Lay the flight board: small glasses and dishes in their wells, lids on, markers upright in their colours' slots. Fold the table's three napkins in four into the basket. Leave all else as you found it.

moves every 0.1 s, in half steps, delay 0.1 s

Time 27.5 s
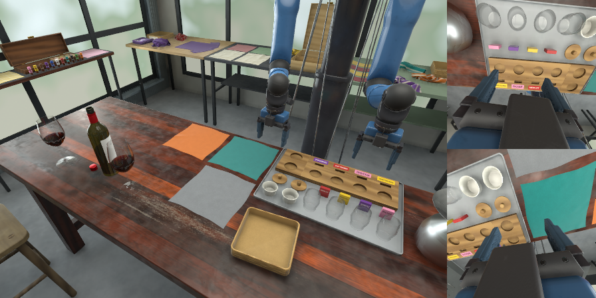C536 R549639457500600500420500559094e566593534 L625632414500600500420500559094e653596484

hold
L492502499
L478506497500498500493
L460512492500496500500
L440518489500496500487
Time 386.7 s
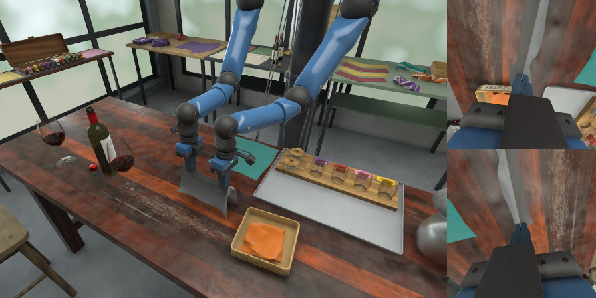C536 R470653430496600494443493418002e506597505 L501653408496600495557507582002e568595458

R478466474495504506500 L479466471494504505500
R482470479495504506500 L482472476495504504500
R487478485495502504500 L486478481494502502500
R492488493 L493488490
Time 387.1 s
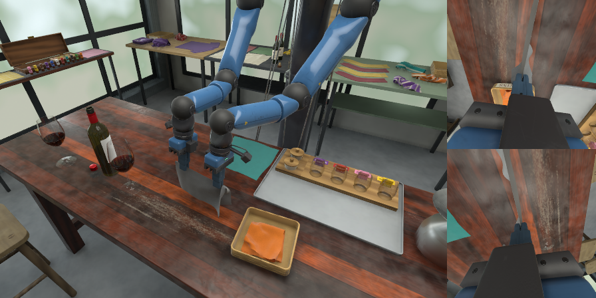C536 R465646424492599490441487420002e504594502 L496646402492599491559512580002e565591455

R497496500
L500498500500500500500
hold
hold
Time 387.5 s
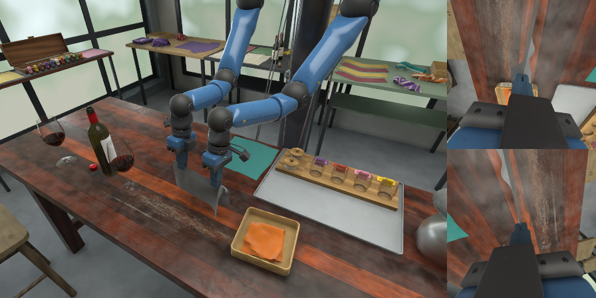C536 R464644423492599489441486420002e504593501 L495644400492599489559514580002e564590454

hold
hold
hold
hold
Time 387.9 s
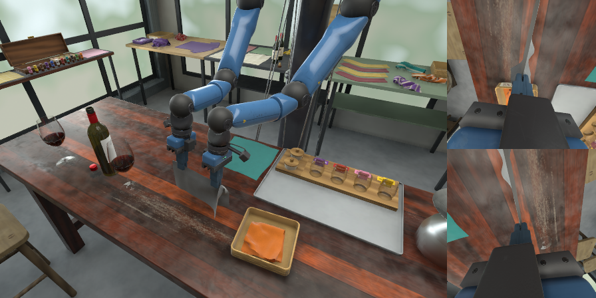C536 R464644423492599489441486420002e504593501 L495644400492599489559514580002e564589454

L503500500
hold
hold
hold
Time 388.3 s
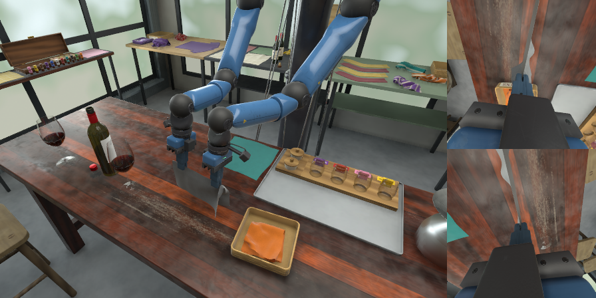C536 R464644423492599489441486420002e504593501 L495644400492599489559514580002e564590454

hold
hold
hold
hold
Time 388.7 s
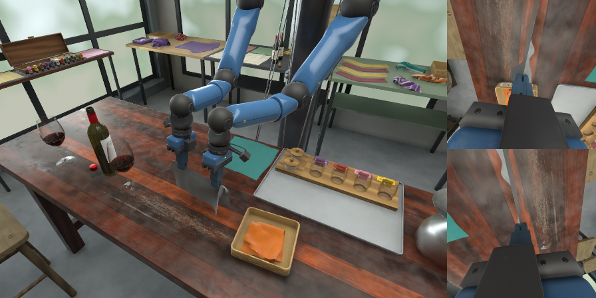C536 R464644423492599489441486420002e504593501 L495644400492599489559514580002e564590454

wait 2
R502508503498500501500 L502508503497500502500
R506518508495500504500 L506518508495500504500
R511524514492500506500 L512524513494500505500
R513522518492500506500 L515522517492500506500
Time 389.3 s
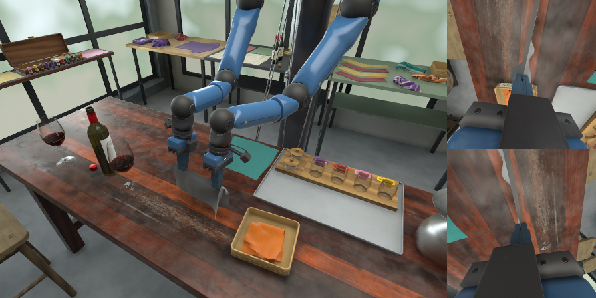C536 R465646424491599487441484421002e505595503 L496647401490599488559516579002e566592456

R514522522493500508500 L515522521492500506500
R515520524493500508500 L518520524492500506500
R518518524490500507500 L521520525490500507500
R519516526490500507500 L521518525490500507500
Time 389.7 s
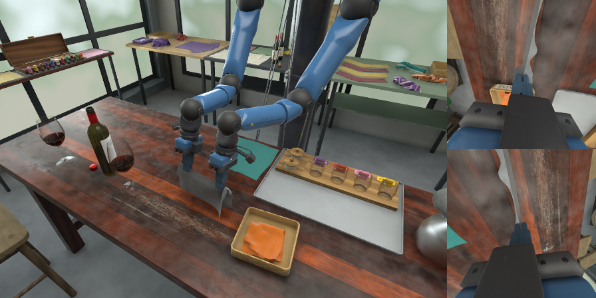C536 R468651428486597481442477422002e510602511 L499651406486597482558523578002e573600462

R519518526492500506500 L521518525492500506500
R519518526492500506500 L518518524491500504500
R518518524490500507500 L518518524491500504500
R518518524492500506500 L519518523490500507500
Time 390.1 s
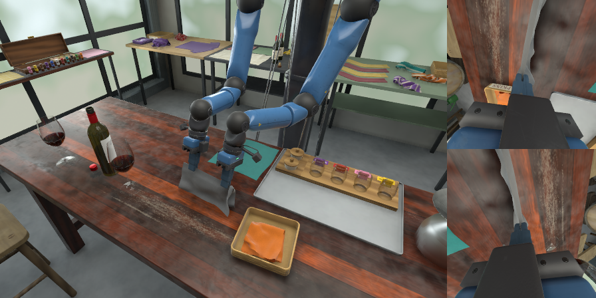C536 R472655434482595474444468424002e515609521 L503655411481595475557531576002e581607469

R518518524493502508500 L521520525490500507500
R516518525492502509500 L518520524492500506500
R518520524490500507500 L518518524492500506500
R518520524492500506500 L519518523490500507500
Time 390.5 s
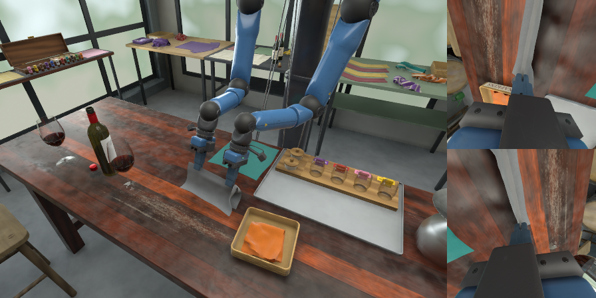C536 R476659439476592468445460426002e520614531 L507660416476592469555539574002e589612476

R518520524492500506500 L519520523490500507500
R517518523490500507500 L517520523492500506500
R517520523490500507500 L515520521492500506500
R515520521490500507500 L517520520490500507500
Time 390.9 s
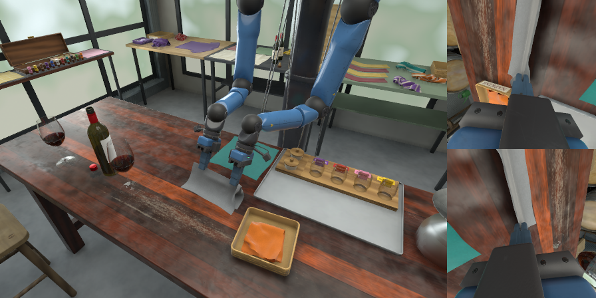C536 R480664444472588462447453429002e525616541 L511664422471588463553547571002e598615482

R514518519492500509500 L515518521490500507500
R514518519490500507500 L516518518490500507500
R513520521490500507500 L514520519490500507500
R514520519490500507500 L514520519490500507500
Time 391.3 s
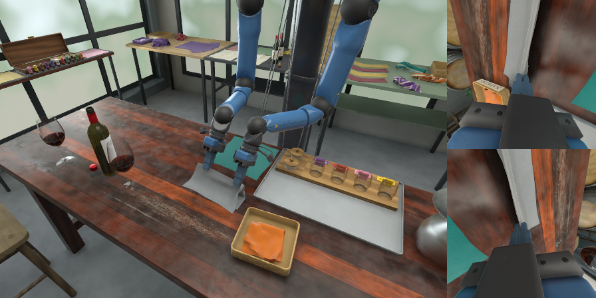C536 R483668449467583456450445433002e529618550 L514668426467584456550555567002e605617487

R514518519492500506500 L516518518492500506500
R513516518494500505500 L515516517492500506500
R511514514494500505500 L512514513494500505500
R511512514494500505500 L511512514495500504500
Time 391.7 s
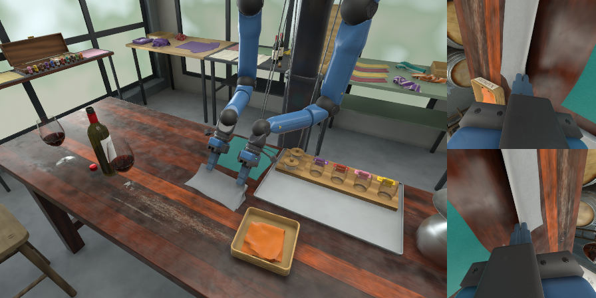C536 R487672453464579451453439437002e531618558 L517672430463579451547562563002e612618491

R508512514495500504500 L509512513495500504500
R508512514498500504500 L509512513495500504500
R509510513496500505500 L511510512497500502500
R508508511495500504500 L510508510497500502500
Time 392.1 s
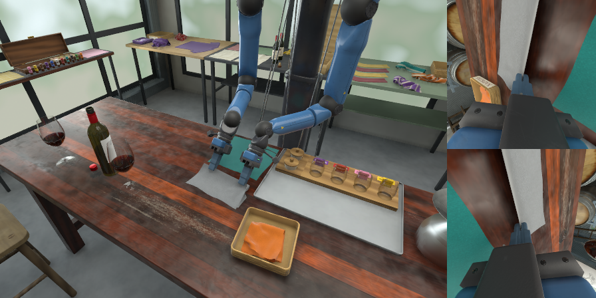C536 R489675456461576448455435439002e533618562 L519675433460576448545565561002e616618493

R505506506
L501502502
L500500500
hold
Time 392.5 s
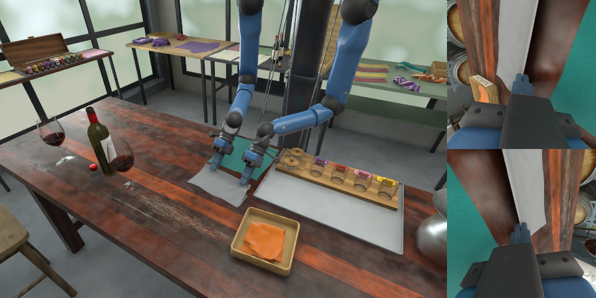C536 R490676457460574446456433440002e533618565 L521676435460575447545567560002e618618493

R498500501500500500507 L500498500500500500507
R497496500 L498496497
R498494497500500500514 L498494494500498500514
R496494495 L498494494
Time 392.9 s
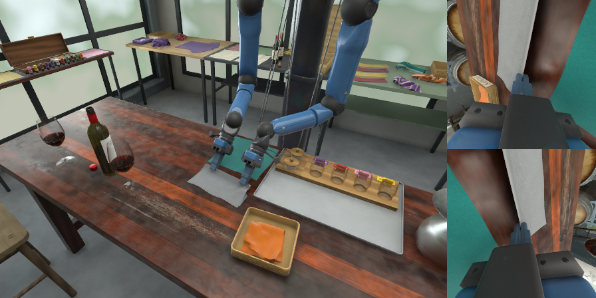C536 R490676457460574446456433440002e533618565 L520676434459575447545567560002e618618493

R495494494500500500508 L496494495500500500516
R495492494 L495494494
R496492495 L496494495
hold
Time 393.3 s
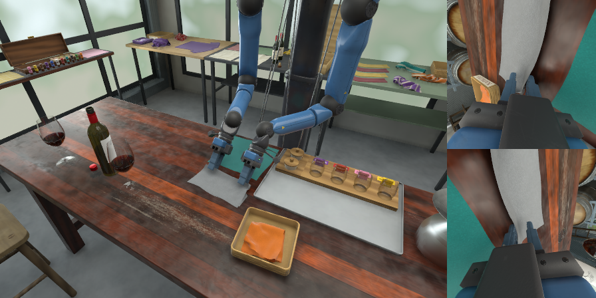C536 R489675456460574446456433440023e533618564 L520675433460575447544567560024e617618493

hold
R505496506 L505494506
R509492513 L511490514
R513488518 L513488518
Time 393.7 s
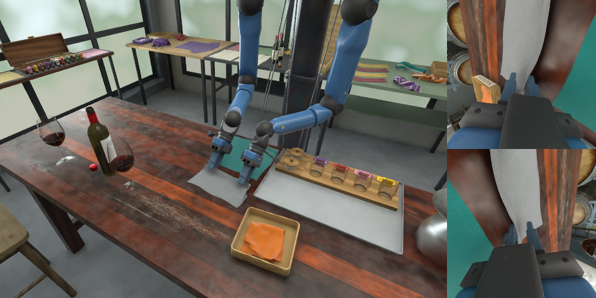C536 R489674456460574446456433440023e533618564 L520674433460575447544566560024e617618493

R514488519 L513486518
R513488521 L511484519503498500500
R510486520502500499503 L507482517507494500507
R507482527509500496500 L504476512513488498500
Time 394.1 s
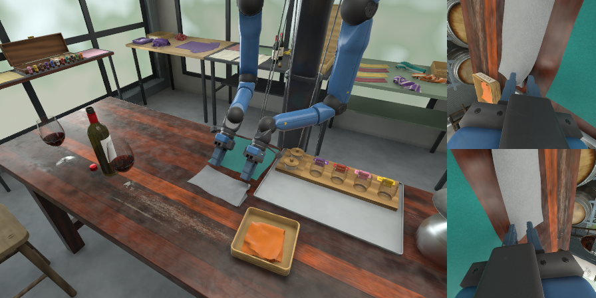C536 R492671460460574446456433440023e534618569 L523671437460575447544566561024e621618495

R503474535516498491505 L499472508520482497512
R502468543522498486500 L495470506524480499500
R504466549525498484504 L495472506524480499506
R506468552525496484500 L491472504525480497500
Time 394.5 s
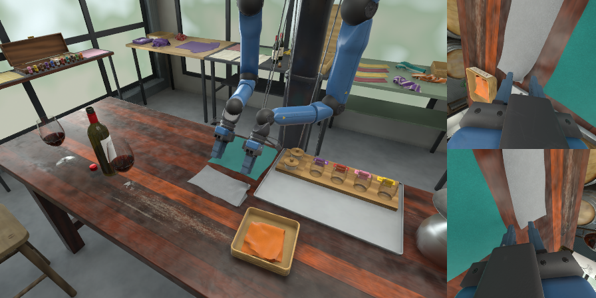C536 R493666468466582454452443433028e535617571 L523665440467582454536556574036e618618493

R512476553524496482500 L490476503525478497505
R518486551526498481500 L487480499522478499500
R522494551527498483504 L487486499517476500504
R528502551527496483500 L486490498514474499500
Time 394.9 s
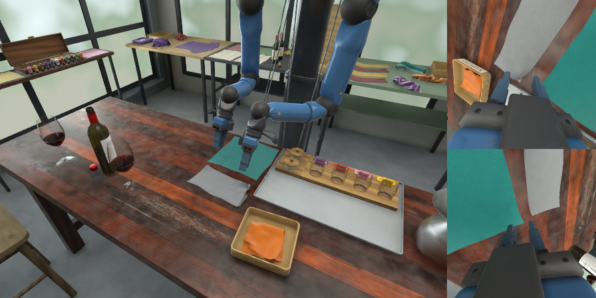C536 R495660479478593470448463423031e536617571 L521660440474590465523541588047e609618490

R530506555526496481500 L486494498512472499505
R532508553526496481500 L486496498512470499500
R531508552525496484503 L486496498512470499504
R526506543521498485500 L483498497512470499500
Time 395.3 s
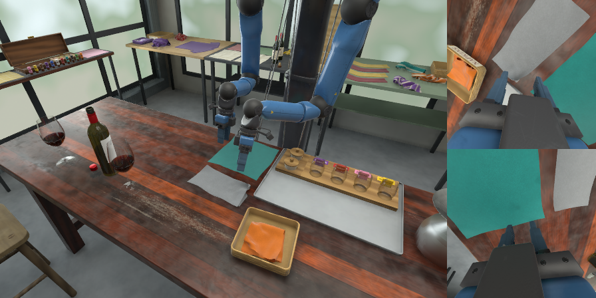C536 R502661491492599488447486416035e537617571 L517659440482593469504532595056e601617487

R518504531516498488500 L482500496512470499504
R510502517 L482500496513470501500
L482500496511470502505
L482500496510472500500
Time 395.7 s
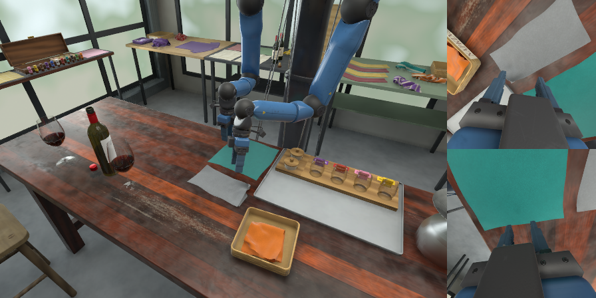C536 R506662498500600500448500415038e537617571 L514658439489596475481523595064e593614484

L482498496512472499504
L482500496512470499500
L480500497512470499504
L480500497512472499500
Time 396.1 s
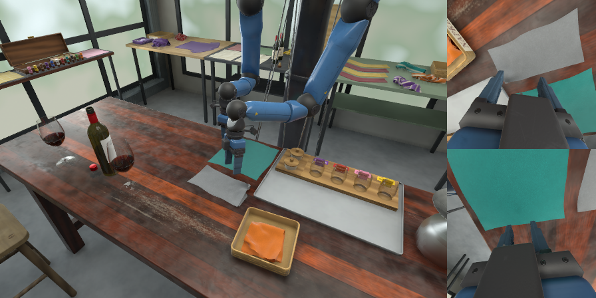C536 R506662498500600500448500415038e537617571 L509658438494598481460515590073e586611480

R500500500 L480498497511472502504
L480498497511470502500
L482500499512470499505
L480500497512470499500
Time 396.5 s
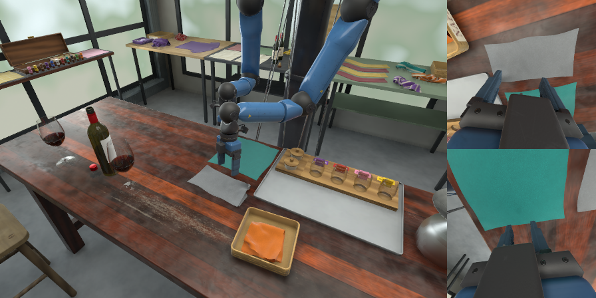C536 R506662498500600500448500415038e537617571 L505659437497599489440508580081e579608476

L480500497512470499504
L482498496510472500500
L483498497510476500500
L489498498506484501500
